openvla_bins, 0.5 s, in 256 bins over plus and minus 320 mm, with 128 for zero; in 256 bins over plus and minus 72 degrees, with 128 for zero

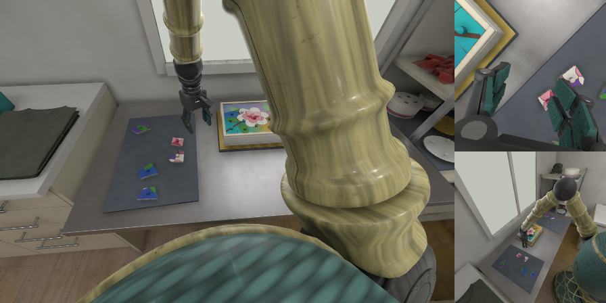R -114 -110 751, 1 64 77, -83 44 -35, 67. Base. Head -32 50. Camera 1430, 0 -64 -77

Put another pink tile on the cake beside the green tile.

89 151 127 129 109 106 153 128 128 128 128 128
